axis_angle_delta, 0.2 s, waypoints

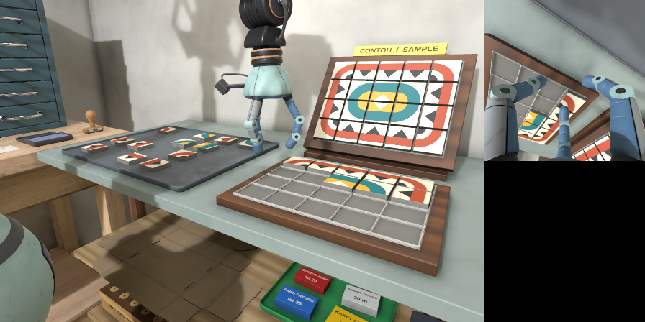R 452 -190 71, -3 -6 -100, 100 -3 -2, 64, tips 0 -41 146, 35 20 146, -35 20 147. Base. Camera -68 -480 229, 78 54 -31, 56 -83 -1

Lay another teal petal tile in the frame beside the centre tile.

position: 1.0 5.1 0.0; rotation: 0.92 -0.39 0.00 1.0; gripper: 6.5; thumb: 0.0 0.0 0.0; index: -0.1 0.0 0.0; middle: 0.0 0.0 0.0
base: 0.0 0.0 0.0
